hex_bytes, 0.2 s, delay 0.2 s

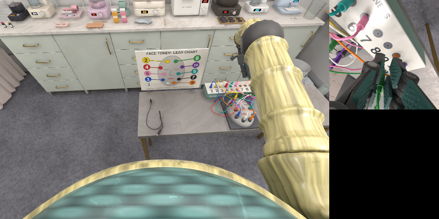R 531 665 777, 37 84 -39, 72 1 70, 11. Base. Camera 810, 0 80 60, 100 0 0

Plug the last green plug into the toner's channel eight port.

800800800800800800F28800800800
